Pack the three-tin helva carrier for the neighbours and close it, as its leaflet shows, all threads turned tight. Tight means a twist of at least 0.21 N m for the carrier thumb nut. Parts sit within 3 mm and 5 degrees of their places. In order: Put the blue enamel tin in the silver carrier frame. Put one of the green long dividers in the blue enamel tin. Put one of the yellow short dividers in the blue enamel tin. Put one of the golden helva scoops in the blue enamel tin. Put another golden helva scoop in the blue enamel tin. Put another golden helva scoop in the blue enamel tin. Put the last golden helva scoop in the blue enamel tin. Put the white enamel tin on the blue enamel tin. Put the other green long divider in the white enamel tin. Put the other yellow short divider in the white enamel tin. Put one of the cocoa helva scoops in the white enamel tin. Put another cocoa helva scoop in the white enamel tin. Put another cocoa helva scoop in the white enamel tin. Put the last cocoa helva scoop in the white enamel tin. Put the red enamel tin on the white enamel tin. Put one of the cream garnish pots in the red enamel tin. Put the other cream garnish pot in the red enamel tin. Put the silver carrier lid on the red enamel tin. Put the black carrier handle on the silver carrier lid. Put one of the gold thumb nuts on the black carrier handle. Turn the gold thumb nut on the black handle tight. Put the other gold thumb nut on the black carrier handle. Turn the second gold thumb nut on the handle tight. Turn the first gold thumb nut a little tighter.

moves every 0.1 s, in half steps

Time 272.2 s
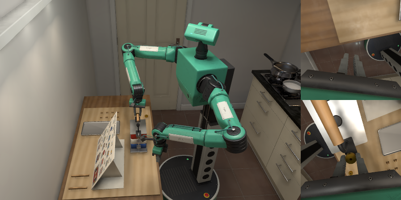C535 R485780599500600500401500511026e466693685 L520770486500600500530500595014e599688447

R501510503
R501506503
hold
hold
hold
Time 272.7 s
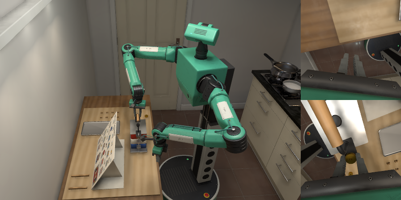C535 R485781599500600500401500511026e466694684 L520770486500600500530500595014e599688447

R501506503
R501514503498502499500
R501512503497516501500
R501504503499536502500
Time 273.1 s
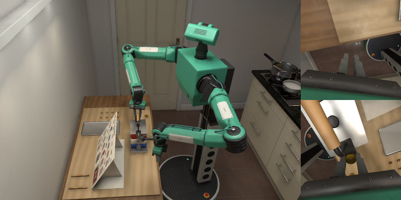C535 R485783599500600499402500519026e466696685 L520770486500600500530500595014e599688447

R501502503500560500500
R501500503500582500500
R501500503500598500500e501514504
R501500503500610500500
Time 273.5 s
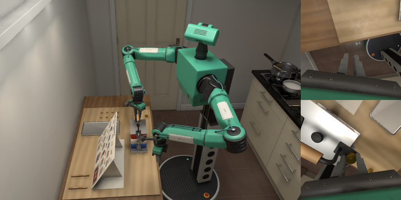C535 R485783599500600499431500572026e466698686 L520770486500600500530500595014e599688447

R503500503500614500500
R503500503498614499500
R503500503498612499500
R504500501499614502500
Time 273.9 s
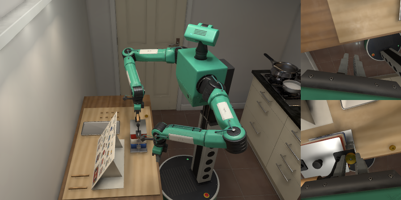C535 R485783599499600500507500600025e467703687 L520770486500600500530500595014e599689447

R504500501499614502500e503522505
R502500501497614501500
R502500501498614499500
R502500501497614501500e505524504
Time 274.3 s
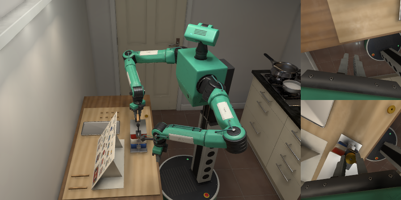C535 R485783599499600501579500561025e468709688 L520770486500600500530500595014e599689447

R502500501497614501500
R502500501497614501500
R502500501497614501500
R502500501497614501500e507524504
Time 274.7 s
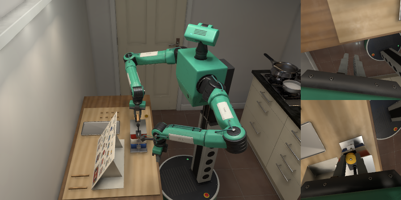C535 R485783599500600501598500482025e469714689 L520770486500600500530500595014e599689447

R502500501499612502500
R502500501499614502500
R502500501499614502500
R502500501499614502500
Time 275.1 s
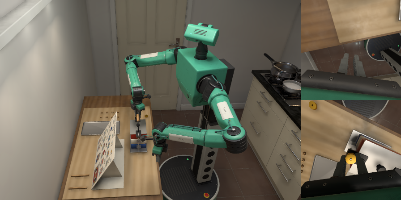C535 R485783599501600501553500415025e471720690 L520770486500600500530500595014e599689447

R502500501499614502500e508526502
R502500501499614502500
R502500501499614502500
R502500501500612500500
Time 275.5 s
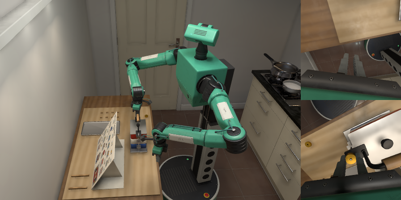C535 R485783599501600500473500404025e473726691 L520770486500600500530500595014e599689447

R502500501500606500500
R502500501500596500500e511524499
R502500501500580500500
R502500501500562500500
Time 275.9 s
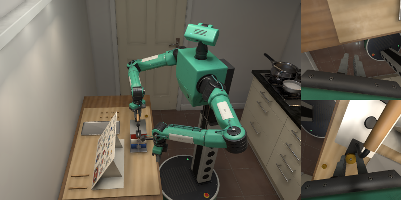C535 R485783599501600499420500440025e475731692 L520770486500600500530500595014e599689447

R502500501500536500500
hold
R504500501500502500500
hold
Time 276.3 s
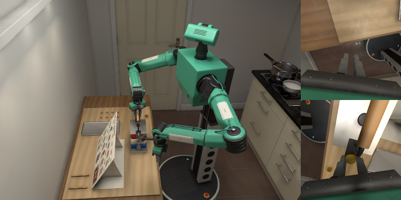C535 R485783599501600499414500450025e476733692 L520770486500600500530500595014e599689447

hold
R503500503500498500510
hold
hold
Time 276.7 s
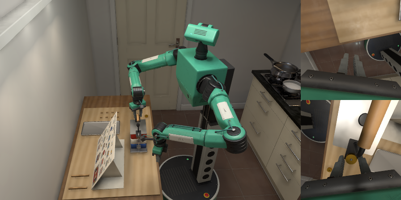C535 R485784599501600499414500449035e476733692 L520770486500600500530500595014e599689447

hold
R499496502500498500500
R499492502499482502500
R501488504499462502500
R502484507499436502500
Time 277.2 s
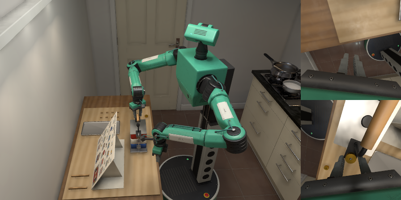C535 R485782599500600499422500438035e475731692 L520770486500600500530500595014e599689447

R501480509500414500500
R501484509500398500500e484458503
R501492511500388500500
R499496508500384500500
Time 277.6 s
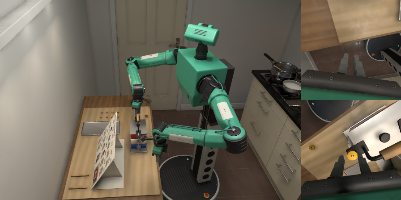C535 R485780600500600500482500402035e473723693 L520770486500600500530500595014e599689447

R501498504500382500500
R501498503500382500500
R502498501500384500500
R501498503500384500500e491470495
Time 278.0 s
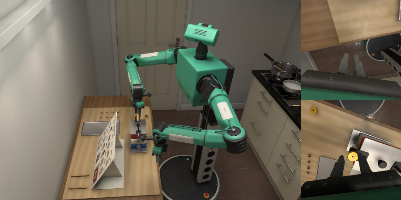C535 R485780601500600500563500422035e471718692 L520770486500600500530500595014e599689447

R501500503500382500500
R501498503500382500500
R501498503500384500500
R503498503500382500500
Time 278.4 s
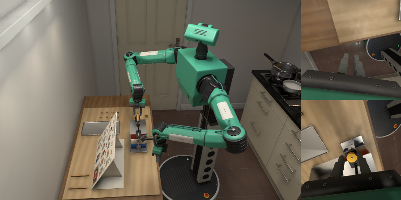C535 R485780601500600500600500497035e469713692 L520770486500600500530500595014e599689447

R503498503500382500500e493474496
R501498503500382500500
R499498502500384500500
R501500503500384500500
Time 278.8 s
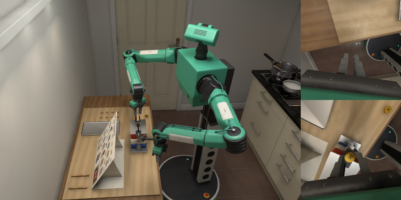C535 R485780600499600500567500574035e468708691 L520770486500600500530500595014e599689447

R501498503500382500500e495474496
R503498503501382498500
R501498503501386498500
R503500499500396500500
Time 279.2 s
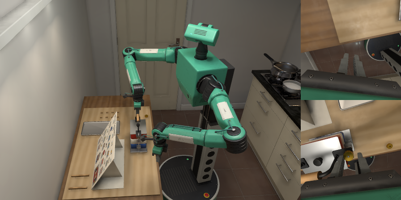C535 R485780600500600500488500599035e467703689 L520770486500600500530500595014e599689447

R501500496500408500500
R502512494500426500500
R502524494500446500500e496500486
R503520499500470500500
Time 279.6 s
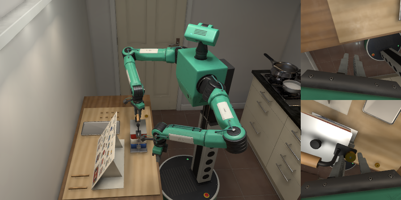C535 R485782599500600500438500578035e467702687 L520770486500600500530500595014e599689447

hold
hold
hold
R503498503500500500465
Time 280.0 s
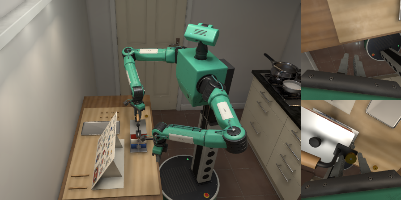C535 R485783599500600500434500575035e466702686 L520770486500600500530500595014e599689447

R503498505500504500500
R503498505500518500500
R503498503499536502500
R501498503499560502500
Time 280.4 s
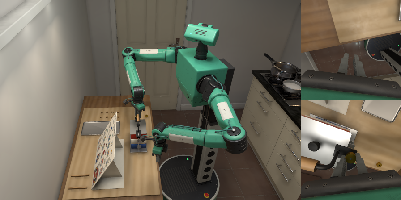C535 R485783599499600500449500586025e467702687 L520770486500600500530500595014e599689447

R501498503500582500500
R501498503500598500500
R501498503498608499500
R501498504498612499500e504518506
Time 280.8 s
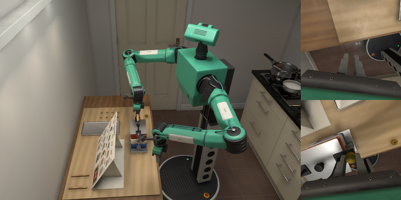C535 R485783599500600500520500598025e468707688 L520770486500600500530500595014e599689447

R501498504500614500500
R501498504499614502500
R503498505499614502500
R503498505500614500500
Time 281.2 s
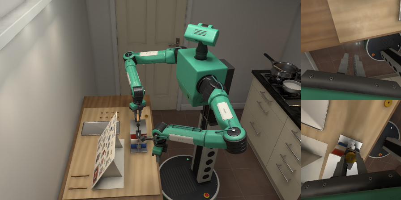C535 R485783599500600500586500551025e469712689 L520770486500600500530500595014e599689447

R503498505500614500500
R503498505499612502500
R503498505499614502500e507524504
R504498506499614502500
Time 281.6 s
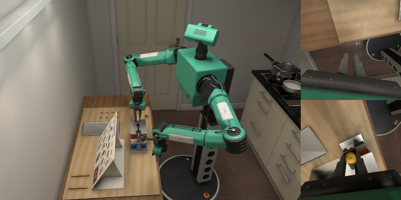C535 R485783599500600500595500470025e470718690 L520770486500600500530500595014e599689447

R504500506500614500500
R504500506500612500500e508524502
R504500506500614500500
R504500506500614500500
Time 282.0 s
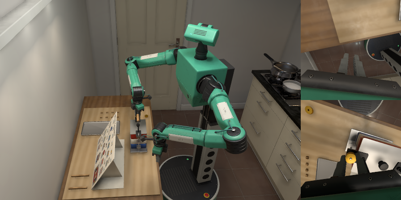C535 R485783599500600500542500409025e472723691 L520770486500600500530500595014e599689447

R505500504500614500500
R505500504500612500500
R505500504500612500500
R505500504500606500500e511526499
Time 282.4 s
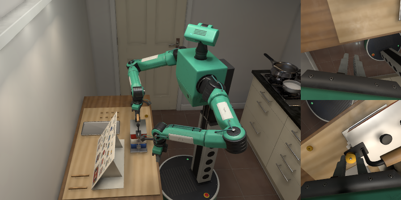C535 R484783599500600500462500408025e475730692 L520770486500600500530500595014e599689447

R505500504500596500500
R506500502500580500500
R506500502500562500500
R506500502500536500500
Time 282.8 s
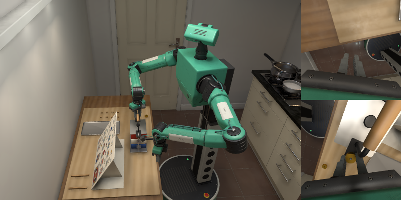C535 R485783599500600500420500440025e477735692 L520770486500600500530500595014e599689447

hold
hold
hold
R506500502500498500510
hold
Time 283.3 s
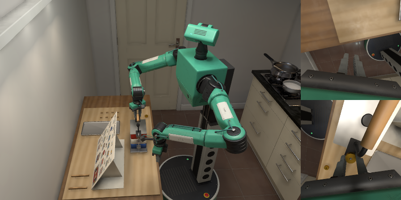C535 R485783599500600500418500442025e477735692 L520770486500600500530500595014e599689447

hold
hold
R501496503499490502500
R499490502500474500500
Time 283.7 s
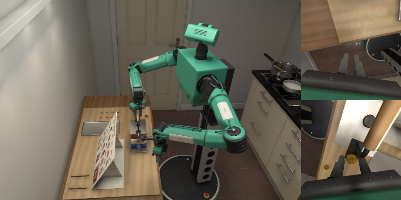C535 R485784599500600500420500440035e477735692 L520770486500600500530500595014e599689447

R501484504500450500500
R502480507500426500500
R501482511500408500500
R501488511500396500500e486460506
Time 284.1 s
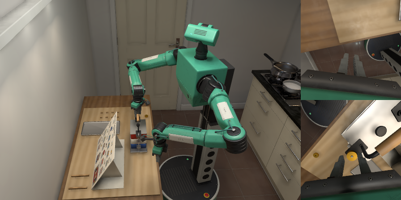C535 R485780600500600500459500409035e475730692 L520770486500600500530500595014e599689447

R501496509500388500500
R502498507500384500500
R501498503501384498500
R501498503500386500500
